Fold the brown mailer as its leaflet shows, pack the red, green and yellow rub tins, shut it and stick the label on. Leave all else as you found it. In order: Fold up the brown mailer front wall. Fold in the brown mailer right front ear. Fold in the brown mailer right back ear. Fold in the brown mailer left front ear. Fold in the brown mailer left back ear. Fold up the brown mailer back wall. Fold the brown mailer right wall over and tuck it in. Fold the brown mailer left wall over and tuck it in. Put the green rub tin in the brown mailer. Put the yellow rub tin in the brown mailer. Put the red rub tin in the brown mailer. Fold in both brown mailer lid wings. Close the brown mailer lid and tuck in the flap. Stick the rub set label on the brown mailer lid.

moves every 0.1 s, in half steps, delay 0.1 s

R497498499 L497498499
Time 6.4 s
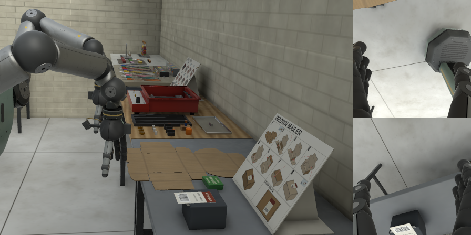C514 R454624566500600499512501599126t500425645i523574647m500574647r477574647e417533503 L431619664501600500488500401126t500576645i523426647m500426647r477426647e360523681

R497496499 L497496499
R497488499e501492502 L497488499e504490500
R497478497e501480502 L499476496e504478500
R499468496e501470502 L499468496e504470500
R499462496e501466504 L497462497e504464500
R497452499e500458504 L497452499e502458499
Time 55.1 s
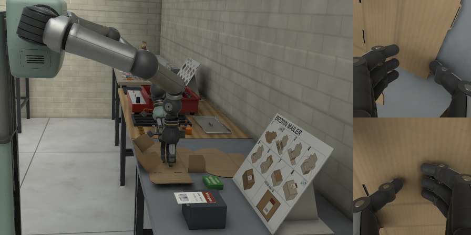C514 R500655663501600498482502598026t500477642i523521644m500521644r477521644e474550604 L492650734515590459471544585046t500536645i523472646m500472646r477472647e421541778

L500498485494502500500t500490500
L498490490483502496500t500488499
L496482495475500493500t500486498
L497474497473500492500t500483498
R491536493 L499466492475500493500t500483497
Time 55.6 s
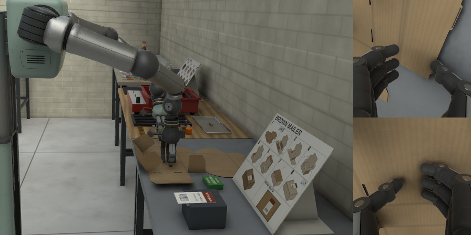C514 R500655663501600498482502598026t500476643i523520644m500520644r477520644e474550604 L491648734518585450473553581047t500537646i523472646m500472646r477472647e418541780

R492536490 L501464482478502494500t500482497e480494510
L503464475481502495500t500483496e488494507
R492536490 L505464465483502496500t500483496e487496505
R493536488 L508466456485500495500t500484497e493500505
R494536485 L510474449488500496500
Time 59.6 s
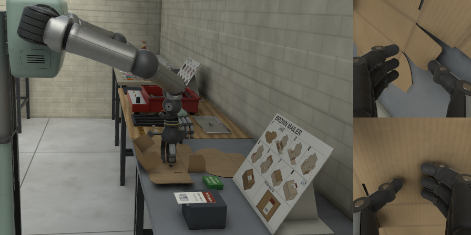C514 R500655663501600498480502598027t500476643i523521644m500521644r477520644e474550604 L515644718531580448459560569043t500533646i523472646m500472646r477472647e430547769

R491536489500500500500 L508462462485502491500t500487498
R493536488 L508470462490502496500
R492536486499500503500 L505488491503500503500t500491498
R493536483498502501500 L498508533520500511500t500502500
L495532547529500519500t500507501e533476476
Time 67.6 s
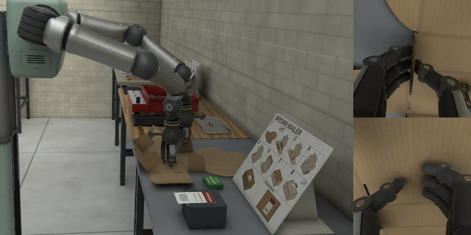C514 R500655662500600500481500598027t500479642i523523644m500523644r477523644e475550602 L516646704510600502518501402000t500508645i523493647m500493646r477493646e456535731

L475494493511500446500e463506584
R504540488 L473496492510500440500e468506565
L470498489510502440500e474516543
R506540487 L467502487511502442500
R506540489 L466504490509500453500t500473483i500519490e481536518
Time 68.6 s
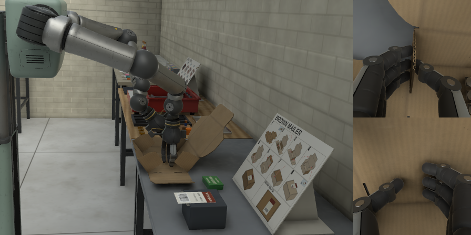C514 R501655663500600499481501598028t500477642i523523644m500523644r477523644e474550603 L503645702565575512519500402000t500508645i523494646m500493646r477493646e444542754

R506540489 L475524493496502527500
R502540488 L483524494497504525500
R499540487 L489522494497504519500
hold
L491518495499502509500
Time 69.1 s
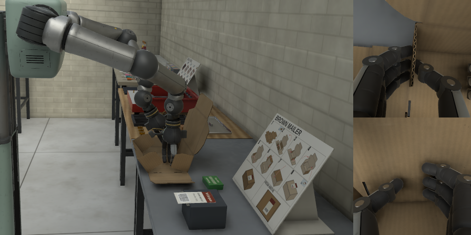C514 R501655663500600500481501598029t500477642i523523644m500524644r477523644e474550604 L500647701552585509519499402000t500507644i523494646m500493646r477492646e443542755

hold
hold
R504502499500500500500
hold
Ri500503501 Lt500473483i500517493
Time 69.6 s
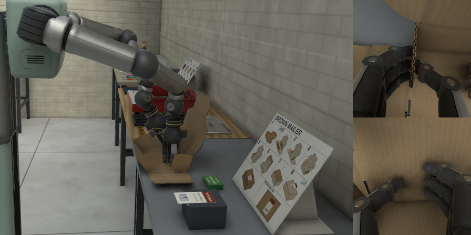C514 R502654663500600500481500598035t500473644i523526646m500526646r477526646e475550603 L500647701551585509519499402000t500507644i523493646m500493646r477492646e443542754

hold
R497498499500500500500
hold
hold
hold
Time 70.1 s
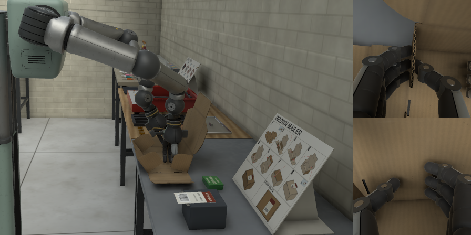C514 R502654663500600500481500598038t500472645i523527646m500527646r477527646e475550603 L500647701551585509519499402000t500507644i523493646m500493646r477492646e443542755

hold
Ri500501500r500501500 L499514496
R499496496t500498500i500502500m500502500r500502500 L503514497
R494480490500502500500t500496500i500503500m500503500r500503500 L503514497
R490458485504502499500t500502500i500498500m500499500r500498500
R483436483507502495500i500498500m500499500r500498500
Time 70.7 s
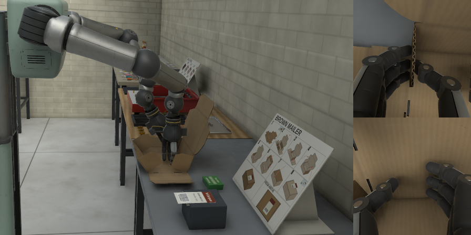C514 R501651662500600500482500598042t500470645i523529646m500529646r477529647e475549601 L500647701551586509519499402000t500507644i523492647m500493646r477493646e444541754

R475422482506500489500t500513497i500493499m500493499r500493499 L499516498
R463414472504500479500t500502500i500498500m500498500r500498500e512448435
R449422460503500471500t500503500i500498500r500498500e513424441
R440446447503500469500t500509497i500495499m500495499r500494499e508422451
R432474437503500469500t500500501i500498500m500498500r500498500e501454461
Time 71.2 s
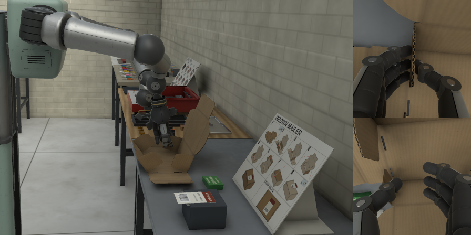C514 R491630654520598505482499598032t500476644i523525646m500525646r477525646e478536584 L500646701551586509519500402000t500507644i523492647m500493646r477493646e444541754

R427492426504500468500t500504499i500498500m500498500r500498500e497478465
R427506421504500468500t500495502i500501501m500500501r500501501e500490483
R457522446505500474500e501508497 L499516498
R493540477504500483500t500499501i500499500r500499500e497530497
R516550496t500503500i500495500m500496500r500495500e493536492
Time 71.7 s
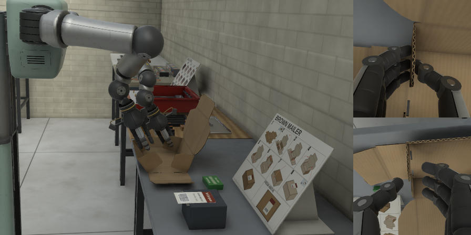C514 R477632637547588509482500598029t500477645i523523647m500523646r477522647e478532577 L500646701550586509519500402000t500507644i523492647m500493646r477493646e444541754

R524550501501500497500t500505500m500495500e493528488
R523542504i500495500m500495500r500495500e494522490
R519532505500500500500t500504500i500495500m500495500r500495500
R512520504t500504500i500495500m500495500r500495500
R503510503t500504500i500495500m500495500r500495500
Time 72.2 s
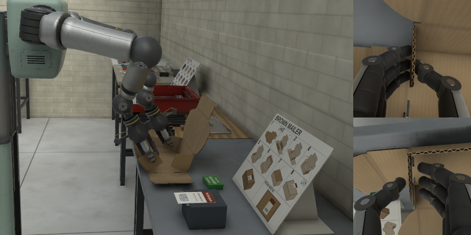C514 R482642638548587508482500598018t500482645i523516647m500517647r477516647e477537575 L500646700550586509519500402000t500507644i523492647m500493646r477493646e444541754

R501504502t500504500i500495500m500495500r500495500
Rt500504500i500495500m500495500r500495500
Rt500504500i500495500m500495500r500495500
Rt500504500i500495500m500495500r500495500
Rt500504500i500495500m500495500r500495500
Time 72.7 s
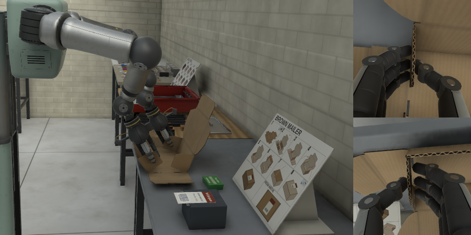C514 R483643638548587509482500598006t500487645i523509647m500510647r477509647e477538575 L500646700550586509519500402000t500507644i523492647m500493646r477493646e444541754

Rt500505500i500495500m500495500r500496500
Rt500501500i500499500m500499500r500499500
Rt500511495i500495497m500495497r500494497
Rt500521488i500489494m500490494r500489494
Rt500528482i500485492m500486492r500485492
Rt500526483m500487493
Rt500526484i500485493m500486494r500485493
R497498499
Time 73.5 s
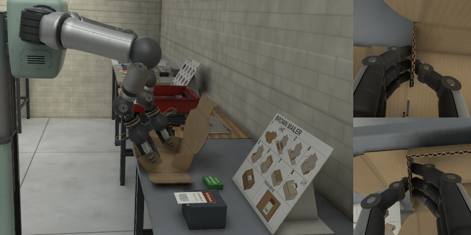C514 R483643638548587509482500598000t500491644i523506646m500506646r477505646e477538575 L500646700550586509519500402000t500507644i523492647m500493646r477493646e444541754

hold
hold
R499498498
hold
hold
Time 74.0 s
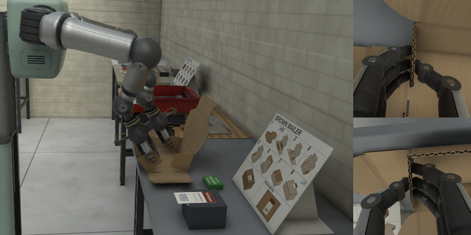C514 R482643638548587509482500598000t500491644i523506646m500506646r477505646e477538575 L500646700550586509519500402000t500507644i523492647m500493646r477493646e444541754

R505500502497500510500
R513502506494500522500
R520506507493500535500
R526510507492500544500 L497516499501500502500
R530512505492500549500 L495520498502498495500
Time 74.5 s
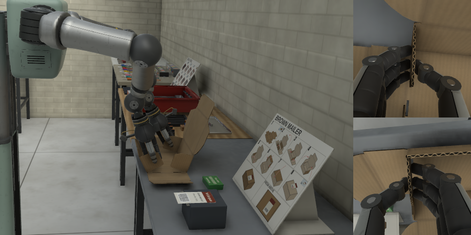C514 R486645639525597504482500598000t500491644i523505646m500505646r477505646e477535574 L500646700551586510519500402000t500507644i523492647m500493646r477493646e444542754

R528514506489500548500 L490524496504496488500
R524518506490500545500 L488528496504494483500
R517518506492500540500e505510554 L488530496503494481500
R510512503496500523500 L486532497506494483500
R503504501499500507500 L490532497506494483500
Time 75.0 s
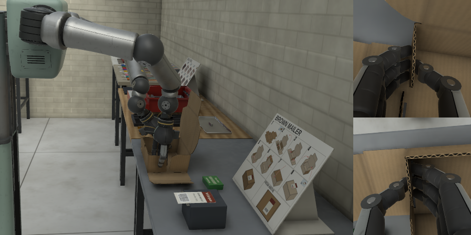C514 R491648640488599498482500598000t500491644i523505646m500505646r477505647e478536584 L498649700564575516525499403000t500507644i523493647m500493646r477492646e444547752

L492526497507496480500
L496518500507500480500
L496518500507502480500
R498502501 L496518500505500481500
L496516501504500488500
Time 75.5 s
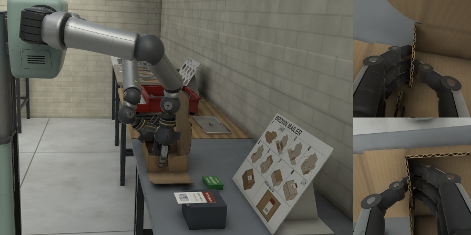C514 R491648640488599498482500598000t500491644i523505646m500505646r477505646e478536584 L498650699576561521527500404000t500507644i523492648m500492646r477492645e446549746

L496518501
hold
hold
R500498500t500514493i500493497m500493497r500492496
R500494500t500499500i500499500m500499500r500499500
Ri500501500m500501500r500501500
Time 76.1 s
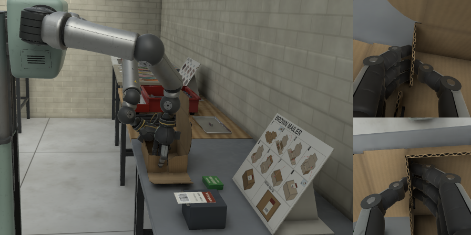C514 R491648640488599498482500598000t500490644i523506646m500506646r477505646e478536584 L498650699576561521527499404000t500507644i523492648m500492646r477492645e446549746

hold
Rt500501499i500501499m500501499r500501499
R501490502t500500499m500501499r500501499
R503456501501500497500t500496500i500505500m500506500r500506500
R505422496501500493500t500490499i500510500m500510500r500511500
R507416474505494491500t500487501i500513501m500512501r500513501
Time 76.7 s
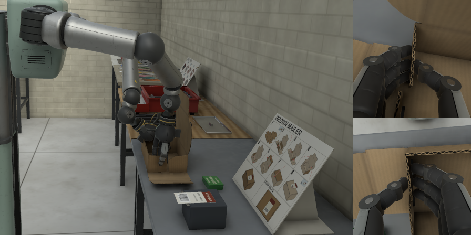C514 R491644640489599498482500598003t500487644i523508646m500508646r477508646e479533583 L498650699576561521527499404000t500507644i523492648m500492646r477492645e446549746

R506432446509490490500t500491501m500509501
R513464426510490492500t500496500r500505500e480468409
R523492417509488496500t500499500m500503500e475482417
R533506411508488499500
R539512409507488497500
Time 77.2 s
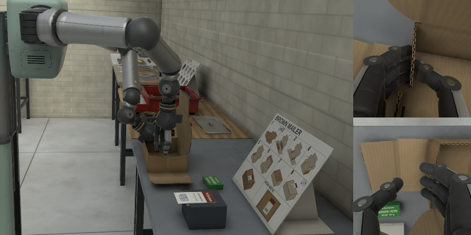C514 R496630623497600506473494596026t500477645i523520647m500520647r477521647e472523557 L498650699576561521527499404000t500507644i523492648m500492646r477492645e446549746

R540516413506490498500
R535524421506492498500
R532544429504494499500
R525556440e494522490
R514538466
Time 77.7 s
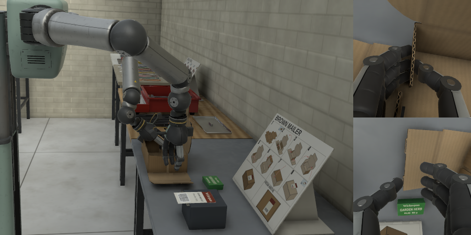C514 R504637603498599511465489593027t500477645i523521647m500521646r477521646e467526546 L498650699576561521527500404000t500507644i523492648m500492646r477492645e446549746

hold
R499500503
hold
Rt500501500
Rt500507502i500499502m500497502r500498502
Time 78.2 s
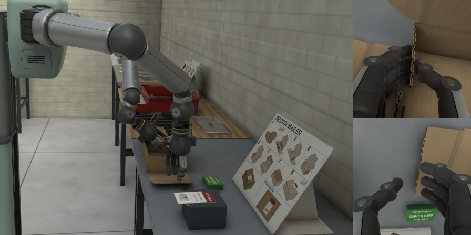C514 R506642598498599511465489593027t500477645i523521647m500521646r477521646e466527546 L498650699576561521527499404000t500507644i523492648m500492646r477492645e446549746

Rt500529501i500496506m500495505r500495506
Rt500548494i500491508m500491508r500491508
Rt500553485i500493507m500489506r500494507
Rt500541484i500491502m500491503r500492503
Ri500495500m500489500
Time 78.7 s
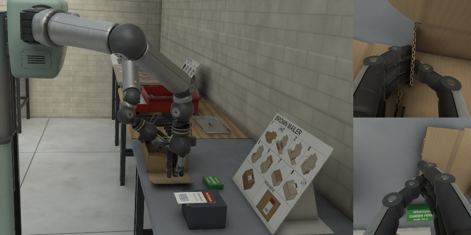C514 R506642598498599511465489593000t500514645i523516656m500524656r477516656e466527546 L498650699576561521527500404000t500507644i523492648m500492646r477492645e446549746

Rt500519488i500494499m500492500r500494499
Rt500509494i500495497m500483496r500494497
Rt500501496i500492486m500477484r500493485
Rt500486500i500494467m500475466r500497468
Rt500479502i500504459m500484456r500506459
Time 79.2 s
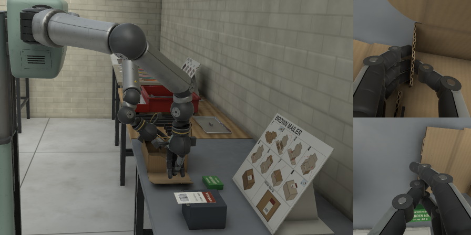C514 R506642598498599511465489593000t500519643i523502647m500527653r477502647e466527546 L498650699576561521527500404000t500507644i523492648m500492646r477492645e446549746

Rt500480501m500487464r500510468
Ri500510486m500487473
Rt500492500m500500492
Rt500497500i500503497m500500496r500502498
R498502501t500499500i500502497m500499496
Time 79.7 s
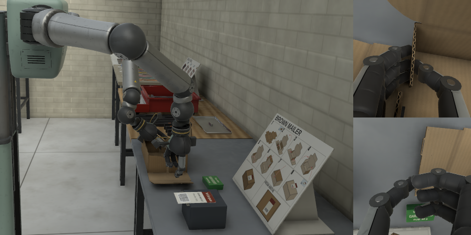C514 R506642598498599511465489593000t500500644i523510611m500514614r477510609e466527546 L498650699576561521527500404000t500507644i523492648m500492646r477492645e446549746

R494522500500502500500t500502499m500499496
R489544500499504498500t500500501m500499497
R491554504t500500501m500499498
R494550511
R494532524t500500501
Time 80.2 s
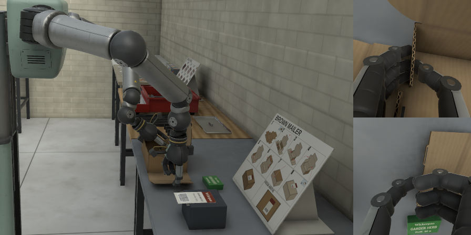C514 R505651599499599510467490594000t500499644i523511608m500512609r477511608e467532547 L498650699576561521527500404000t500507644i523492648m500492646r477492645e446549746

R493508537503500501500t500501501m500499500
R495474535512500504500
R494446528524500506500t500501500
R493428531529496503500e482470460
R491420542529492501500
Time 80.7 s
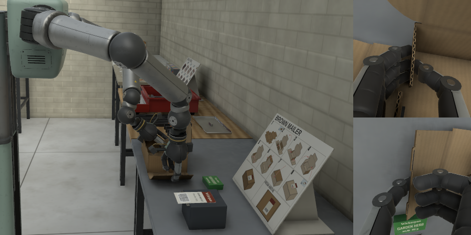C514 R503644608496597525466475591000t500499646i523511608m500512609r477511608e465531544 L498650699576561521527500404000t500507644i523492648m500492646r477492645e446549746

R488422561526488500500
R487428574525484498500t500502499
R484442584521476494500
R482456594517468489500
R482476594510458483500t500503499e529490546
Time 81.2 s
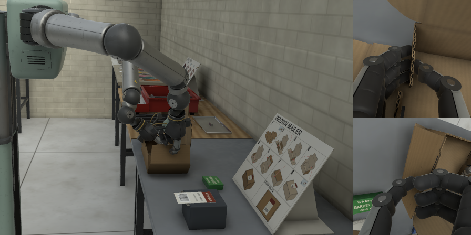C514 R500628626494590543451460578000t500499646i523511608m500511609r477511608e464528542 L498650699576561521527500404000t500507644i523492648m500492646r477492645e446549746

R481496592507446475500
R482514585503436469500
R485528571499432466500t500502499
R487534548498430464500t500501499
R489536530501428465500e520500550
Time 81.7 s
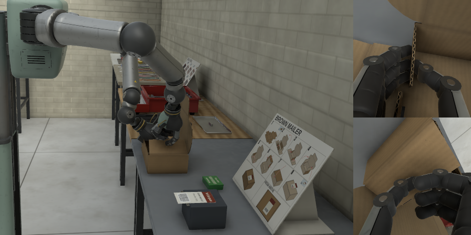C514 R496630647493591542409477535000t500502644i523511608m500511609r477511608e472526557 L498650699576561521527499404000t500507644i523492648m500492646r477492645e446549746

R492532512504426466500e514496535
R493522499506426467500t500498501e507492517
R495494478514428466500e491488473
R497470456525426466500e473492429
R499464429537428464500t500498501
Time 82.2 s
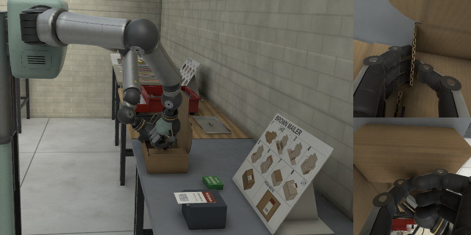C514 R495633647493589544406509467000t500502644i523511608m500511609r477511608e474524562 L498650699576561521527499404000t500507644i523493648m500492646r477492645e446549746

R502470413545432462500t500498501e439510386
R505488401550436458500e433530393
R508510397551440456500t500498501e434544417
R508536406551444449500e445564443
R507552426547448445500t500500501e469568478
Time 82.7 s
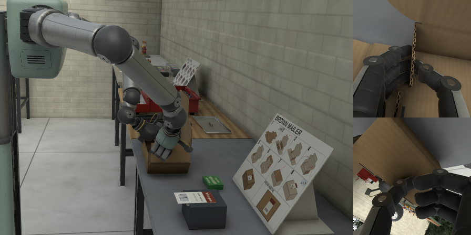C514 R495630623488567573452561436000t500500645i523511608m500511609r477511608e458529535 L498650699576561521527500404000t500507644i523492648m500492646r477492645e446549746

R502556456536450440500
R500542494525456440500t500501500
R494518524514474460500
R492490540505492485500
R489476548
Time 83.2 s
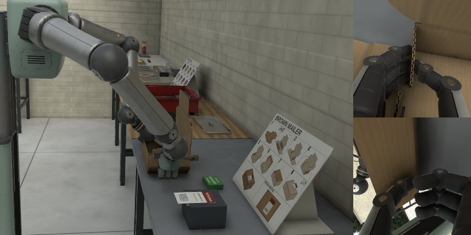C514 R495640619486553584508585448000t500500646i523511608m500511609r477511608e456541534 L498650699576561521527499404000t500507644i523492648m500492646r477492645e446549746

R490470551
R491474558503502501500
R490480560507500501500
R487490559507500501500
R489496563507500501500t500499500
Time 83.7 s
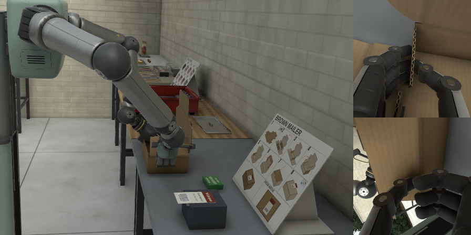C514 R493634633486550585508587451000t500501645i523511608m500511609r477511608e457540536 L498650699576561521527500404000t500507644i523492648m500492646r477492645e446549746

R489502554505500502500
R491508542
R493512531490500497500
R494512524479500496500
R498512516472500494500
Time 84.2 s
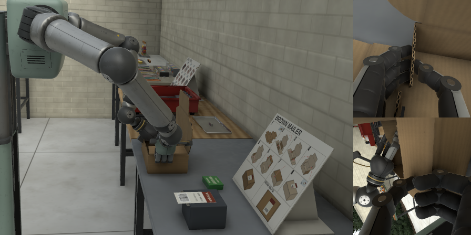C514 R491635645486552584509586449000t500500645i523511608m500511609r477511608e461543542 L498650699576561521527500404000t500507644i523492648m500492646r477492645e446549746

R496514510470500495500
R498510505480502497500
hold
hold
R500506500488498498500t500501500e513484516
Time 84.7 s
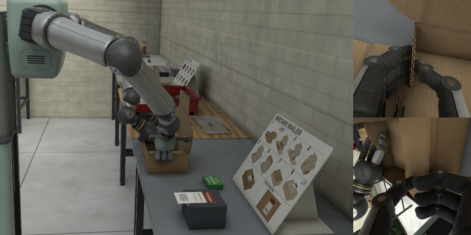C514 R491637646488566575510575435000t500499645i523511608m500511608r477511608e464538545 L498650699576561521527499404000t500507644i523492648m500492646r477492645e446549746

R500510500479500496500t500502500m500499500
R499514498480500497500
R499518498486500497500
R500518500488500498500t500503499
R499518503487500499500m500501501e507510517
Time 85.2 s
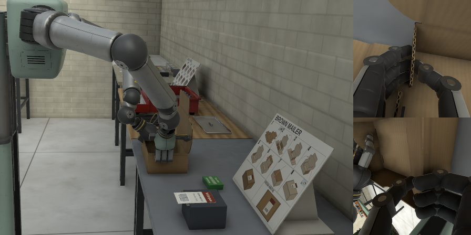C514 R491640645490576564513565425000t500499646i523511608m500510607r477511608e468535549 L498650699576561521527499404000t500507644i523492648m500492646r477492645e446549746

R498520505487500499500
R496522506488500498500t500503498r500501502
R497524508488500498500m500502503
R496526510487500499500
R496526510480500497500t500503499r500502503
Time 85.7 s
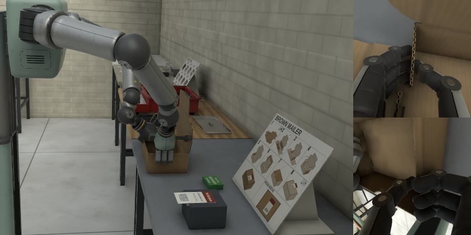C514 R491643645491583555514556418000t500500645i523510605m500510605r477510604e470534553 L498650699576561521527500404000t500507644i523492648m500492646r477492645e446548746

R495526509473500496500m500503506
R494522507468500496500m500504507
R495520504464500497500i500502505m500504508r500503505
R495516504464500495500i500502506m500504508r500503506
R494514502464500495500i500502506m500504509r500503506
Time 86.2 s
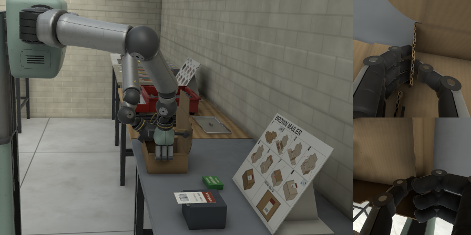C514 R491644644496595529515530406000t500500645i523511605m500510604r477511604e475529565 L498650699576561521527499404000t500507644i523492648m500492646r477492645e446548746

R496512500464500495500i500502506r500502507
R497512497464500495500i500502507r500502507
R498508494468500496500m500503507r500502507
R497504493475500497500e502510553
R498502490481500497500t500503498m500502504e500516532 Le512508471
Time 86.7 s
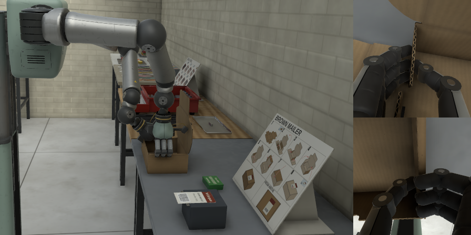C514 R492644643501600498516498401000t500499646i523512611m500512611r477512610e479525586 L498650699576561521527499404000t500507644i523493648m500492646r477492645e446549746

R497502488487500499500i500501503m500502503r500501504e501514523
R499502487489500500500i500500501e500512515
R500502489494502500500i500499499m500501502e500506511
R498502490496502500500t500507496m500498496
Rt500508496i500499496r500500501
